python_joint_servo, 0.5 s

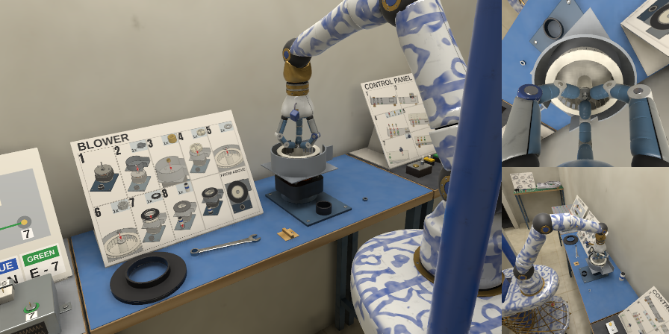R joints -3 27 11 90 -5 63 -15, 541 94 981, 1 1 -100, 87 50 1, 17, tips 0 -17 132, 14 8 132, -14 8 132. Torso joints 496. Base. Camera -359 518 1351, 88 -28 -39, -33 -94 -7
arm.servo_j([-0.044, 0.464, 0.198, 1.570, -0.090, 1.107, -0.260])
arm.gripper.move(0.017)
arm.move_thumb(0.000, -0.017, 0.132)
arm.move_index(0.014, 0.008, 0.132)
arm.move_middle(-0.014, 0.008, 0.132)
torso.move(0.496)
base.move(0.000, 0.000, 0.000)

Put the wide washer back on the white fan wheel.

arm.gripper.move(0.022)
arm.move_thumb(0.000, -0.020, 0.132)
arm.move_index(0.016, 0.009, 0.132)
arm.move_middle(-0.017, 0.009, 0.132)
